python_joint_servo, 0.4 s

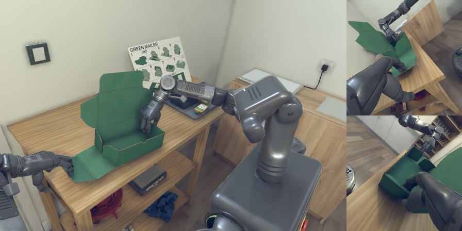R joints 97 36 -81 72 126 -75 -64, 559 -114 900, -3 15 -99, -10 98 15, 9, tips 17 31 124, 23 55 124, 6 56 123, -10 43 53, -22 42 51. L joints 83 48 -49 63 117 -96 -71, 556 290 926, 0 -24 -97, 0 97 -24, 68, tips 15 -5 124, 24 -88 126, 6 -89 126, -10 -40 66, -22 -39 59. Torso joints 182. Base. Camera 10 451 1531, 50 -66 -56, -75 -65 9
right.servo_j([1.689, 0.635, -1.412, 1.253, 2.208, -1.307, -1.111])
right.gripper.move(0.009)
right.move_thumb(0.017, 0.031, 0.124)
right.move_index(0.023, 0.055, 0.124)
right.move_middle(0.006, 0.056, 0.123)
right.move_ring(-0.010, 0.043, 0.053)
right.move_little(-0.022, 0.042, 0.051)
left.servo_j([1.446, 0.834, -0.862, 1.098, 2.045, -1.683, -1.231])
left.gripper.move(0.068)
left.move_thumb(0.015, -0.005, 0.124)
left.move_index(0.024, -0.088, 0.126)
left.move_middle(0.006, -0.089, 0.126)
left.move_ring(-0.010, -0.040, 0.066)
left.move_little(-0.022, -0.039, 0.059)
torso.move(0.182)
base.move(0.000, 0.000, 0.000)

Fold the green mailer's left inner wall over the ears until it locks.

right.servo_j([1.661, 0.628, -1.418, 1.239, 2.216, -1.304, -1.121])
right.gripper.move(0.000)
right.move_thumb(0.016, 0.044, 0.120)
right.move_index(0.022, 0.055, 0.123)
right.move_middle(0.005, 0.056, 0.123)
right.move_ring(-0.010, 0.043, 0.056)
left.servo_j([1.426, 0.833, -0.858, 1.094, 2.043, -1.673, -1.249])
left.move_thumb(0.015, -0.005, 0.125)
left.move_index(0.024, -0.088, 0.125)
left.move_little(-0.021, -0.039, 0.059)
torso.move(0.181)
